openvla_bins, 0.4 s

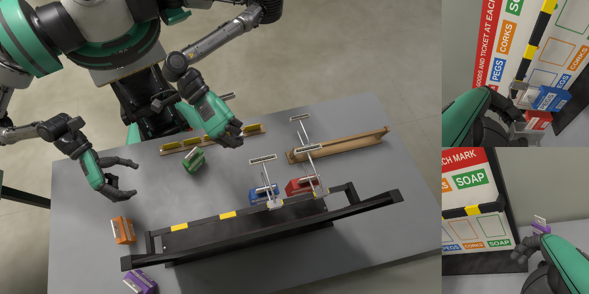R -242 88 677, 77 22 60, 1 94 -35, 58, tips 15 10 124, 24 83 125, 7 84 125, -10 40 66, -21 39 59. L 36 -24 631, 64 32 70, -23 -78 58, 14, tips 15 -29 125, 25 -57 126, 6 -58 125, -10 -43 56, -22 -42 51. Base. Camera 1605, -3 -39 -92

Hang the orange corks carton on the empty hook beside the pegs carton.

109 145 140 131 144 185 154 128 128 128 128 128 128 128 128 128 128 128 128 128 128 128 99 182 95 133 131 140 1 128 128 128 128 128 128 128 128 128 128 128 128 128 128 128 128 128 128
